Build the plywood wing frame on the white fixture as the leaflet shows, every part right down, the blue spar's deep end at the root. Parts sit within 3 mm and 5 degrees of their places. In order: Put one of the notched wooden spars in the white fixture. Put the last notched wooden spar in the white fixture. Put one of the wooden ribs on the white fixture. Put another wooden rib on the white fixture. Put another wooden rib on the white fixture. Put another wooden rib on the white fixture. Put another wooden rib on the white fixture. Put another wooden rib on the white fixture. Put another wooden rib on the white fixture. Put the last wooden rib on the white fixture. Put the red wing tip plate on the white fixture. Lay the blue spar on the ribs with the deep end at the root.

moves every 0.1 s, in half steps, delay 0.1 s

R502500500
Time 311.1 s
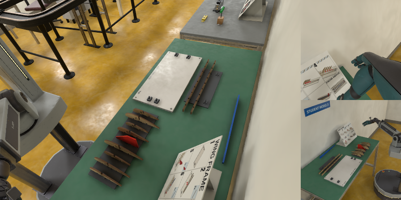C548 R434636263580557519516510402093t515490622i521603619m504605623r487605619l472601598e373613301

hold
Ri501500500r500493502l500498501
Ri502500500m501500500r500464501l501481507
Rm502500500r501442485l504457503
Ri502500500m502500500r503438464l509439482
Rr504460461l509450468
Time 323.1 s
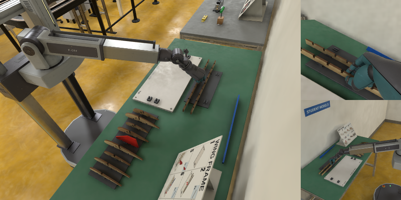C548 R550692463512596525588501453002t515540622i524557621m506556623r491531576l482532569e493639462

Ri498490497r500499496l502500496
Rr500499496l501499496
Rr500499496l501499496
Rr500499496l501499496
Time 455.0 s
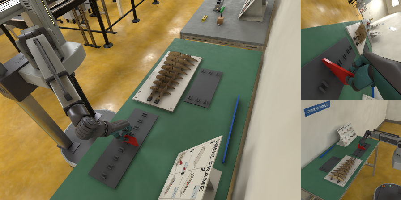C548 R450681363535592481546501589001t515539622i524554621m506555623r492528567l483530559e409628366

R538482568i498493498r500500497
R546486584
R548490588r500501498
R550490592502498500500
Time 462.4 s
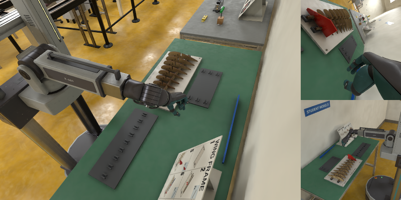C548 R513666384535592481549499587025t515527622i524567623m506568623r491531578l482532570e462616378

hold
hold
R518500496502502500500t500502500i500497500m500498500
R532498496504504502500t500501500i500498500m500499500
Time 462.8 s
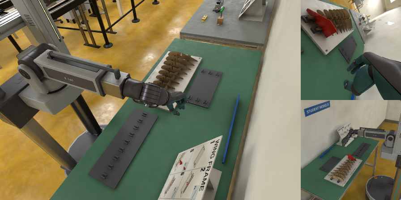C548 R513666385535592481549500587025t515527622i524567623m506568623r491531578l482532570e462616378

R538500496508514504500t501505499i499496499m500497499r500500498l501500500
R534504496514526504500t500501500i500498500m500499500r500500499l500500501
R534508496518530504500
R538508496518530506500t500504499i500497500m500498500r500499499l500500499
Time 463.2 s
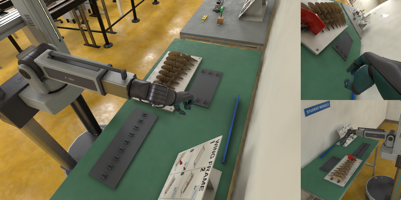C548 R521666384530594484561495579019t515530621i524564623m506565623r491532578l482532570e468616378

R544510496518532506500t500500501i500499500m500499500r500499500l501500500
R546514494518532504500t500501500i500499500
R550514492518532504500i500502500m500499500r500501500
R550514494518530506500r500501500l500500501
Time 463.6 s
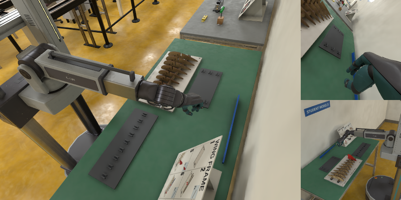C548 R530669384522597491578488562017t515531622i524562623m506564623r492531578l482532570e475619378

R552514494518530506500i500501500
R550514494518532504500
R550514494518532504500
R550514494518530506500
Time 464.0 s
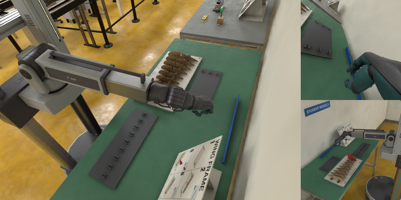C548 R541672383516599500590485540017t515532621i524563623m506563623r492532578l482532570e484623377

R550514494518530506500
R550516494518532504500
R548516494518532504500
R550514494518532506500
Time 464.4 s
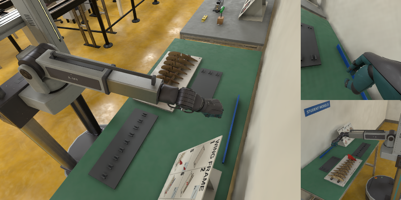C548 R552676383513599510598486516017t515532621i524563623m506563623r492532578l482532570e494626377

R550514494516530506500
R548514492516530504500
R546514492518532504500
R544514494518532506500
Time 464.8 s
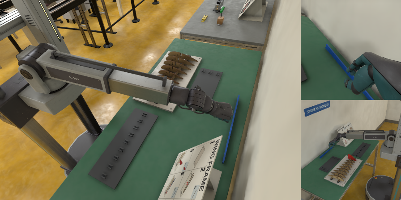C548 R562679382512597520599490491017t515532621i524563623m506563623r492532578l482532570e504629378

R542514496518532506500
R538512496518530504500
R534512494518530504500
R530512494516528506500
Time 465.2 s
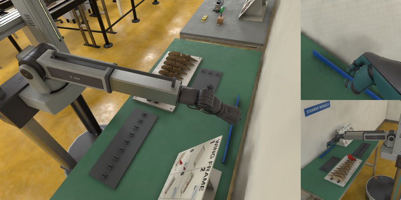C548 R571682382513594531595497468017t515532621i524563623m506563623r492532578l482532570e512632378

R530518494510518504500
R530520496
R520514498
hold
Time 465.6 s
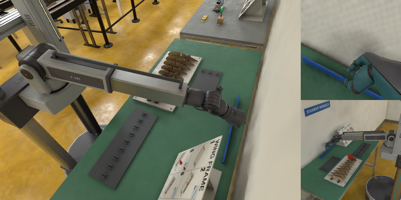C548 R577686381514593535591502458017t515532621i524563623m506563623r492532578l482532570e519635379

hold
hold
hold
hold
R498516498500502500500
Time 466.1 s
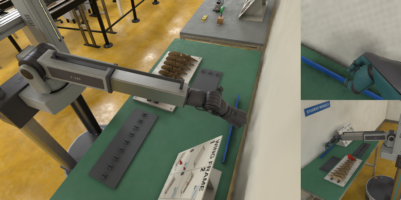C548 R578686381515593535591501458017t515532621i524563623m506563623r492532578l482532570e520635379

R496534500
R496538500
R498532498
R500518498
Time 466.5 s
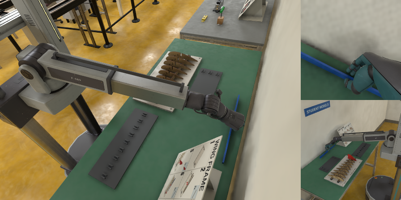C548 R577691381515593535590502457017t515532621i524563623m506563623r492532578l482532570e519640379

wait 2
Ri500499500m500499500
Rt500504500i500496499m500496500
hold
Rm500496500
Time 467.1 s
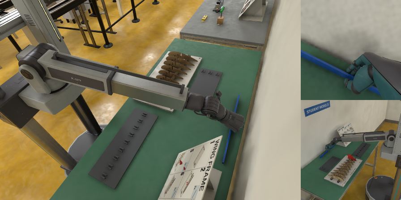C548 R577694381515593535590501457015t515532621i524562623m506562623r492532578l482532570e519642379

Rt500503500m500496500
Rt500503500i500501500m500496500
Rm500496500
Rt500503500m500496500
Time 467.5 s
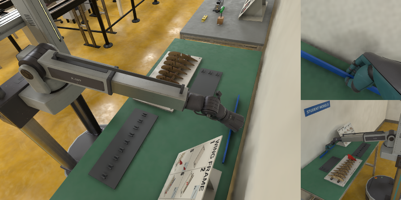C548 R577694381515593535590501457008t515536622i524559622m506558623r492532578l482532570e519642379

Rt500499500i500501501m500501500
Rt500504499i500503501m500498499r500499499
Rt501511496i499499500m499494497r500499496l501500497
Rt502518492i499494498m499490495l502499496
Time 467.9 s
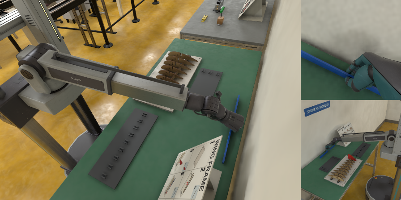C548 R577694381515593535590501457007t515537622i524561623m507556623r492532578l482532570e519642379

Rm499490495r500499496
Rt501515493i499494498m499487494r500499496l502499496
Rt500514494m499489495r500499496l501499496
R498498498t500513495r500499496
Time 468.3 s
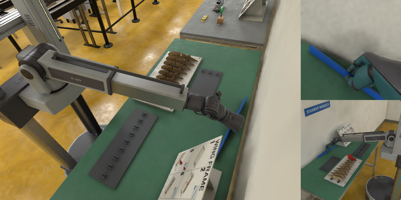C548 R577694381515593535590502457001t517541620i523560622m506555622r492531575l483531567e519642379

R498496498498494498500r500499496l501500496
R500494498496488494500t499513495i500495499r500499496
R500490498496480492500m500491496r500499496l501500497
R500488498496474492500t499512495r500499496l500500497
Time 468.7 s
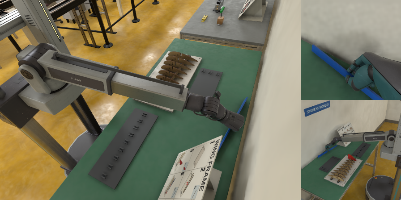C548 R577693381515593534592499461001t517541621i523560622m506554622r492529570l484530561e519642378

R500482496496474490500r500499496
R498476496498476490500r500500496
R498468498
R500466500
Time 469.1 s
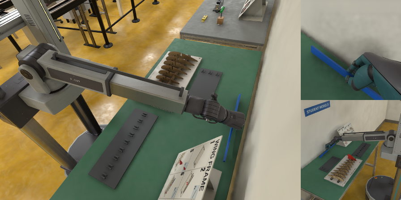C548 R577690381515593534597492477002t516541621i523560622m506555623r492528566l483530558e518641374

R500478500i499496499r500500497l501501499
hold
R500498498
R500498498500498500500
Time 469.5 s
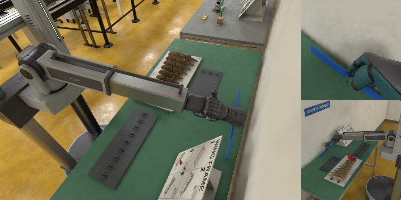C548 R577685381515593534598491480002t516541621i523560622m506554623r492528564l483531556e518637373

hold
R500500498500500500500t498512495l500500501
R498498500
R490490516
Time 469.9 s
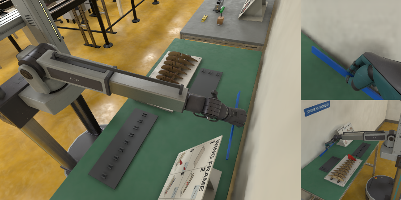C548 R577685381515593534598491481002t516541621i523560622m506554623r492528564l483531556e518637373

R480482536
R466476562500502498500
R456476582500502496500
R450478592500502496500
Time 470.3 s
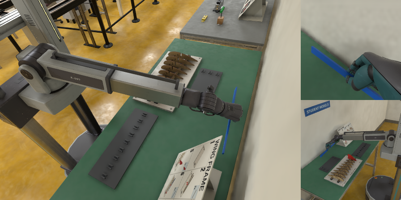C548 R573682389516593534598491480002t516541621i523560622m506554623r492528564l483531556e513634381

R448478594500502496500
R448480594t497511495
R448482594500500498500
R448482592500500496500
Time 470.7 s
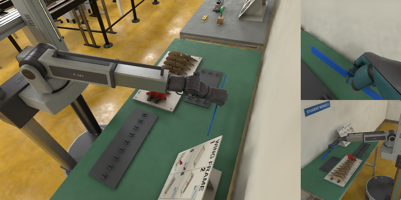C548 R562677410519592533597488479002t516541621i523560622m506554623r492528564l483531556e501631399

R444480592
R442480590500502498500
R442482588500502498500
R440482588502502498500
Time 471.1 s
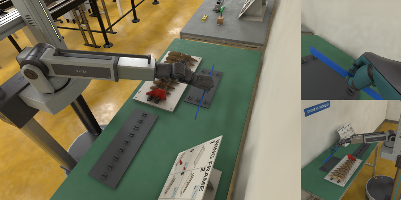C548 R550673430522592532596485478002t516540621i523559622m506554623r492528564l483531556e487628417

R436482588502500498500
R436482584500500498500
R434484586500500498500
R434484584500500498500
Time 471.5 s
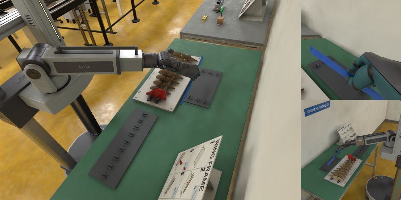C548 R537669449524592531596483476002t515540621i523559622m506554623r492528564l483531556e473625434

R432484584502502498500
R432484580502502498500
R432488582500500496500
R434500580
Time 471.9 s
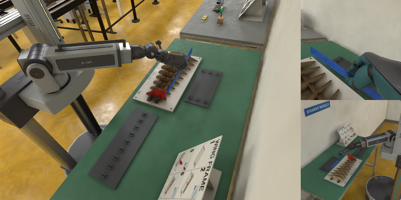C548 R522666468527591531595481475002t515540621i523559622m506554623r492528564l483531556e458622449

R438514576500500498500
R456528552
R478534528502500500500
R494524508
